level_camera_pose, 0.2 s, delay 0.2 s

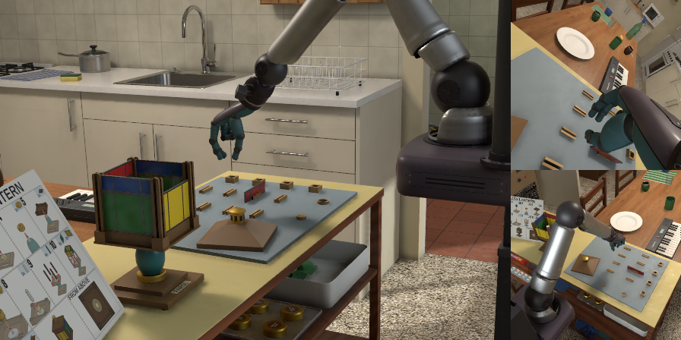R -78 440 1817, 0 100 1, -90 0 44, 20, tips 15 29 124, 24 65 126, 6 64 125, -10 40 66, -21 39 59. Base. Camera 1460, -1 26 97, 100 3 0
R480610704500600501410500544020t500500500i500500500m500500500r500500500l500500500 B500500500

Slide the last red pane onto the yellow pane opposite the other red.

R491625726500600501411500545020l500500499
